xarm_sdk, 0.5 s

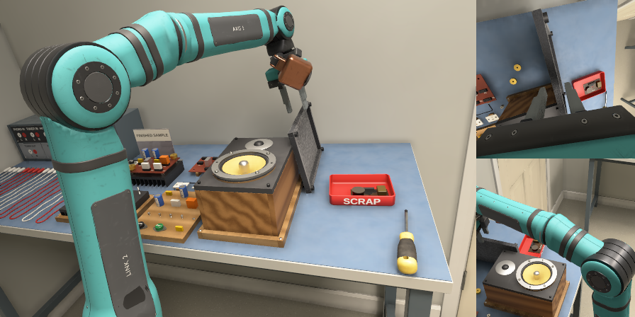R 652 -239 202, 0 -19 -98, 0 -98 19, 35. Camera -232 -413 476, 84 36 -42, 33 -93 -15
arm.set_servo_cartesian([652.2, -239.4, 202.2, 169.2, 0.0, -0.1])
arm.set_gripper_position(274)

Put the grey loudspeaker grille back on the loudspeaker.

arm.set_servo_cartesian([645.6, -244.6, 173.6, 169.2, 0.1, -0.1])
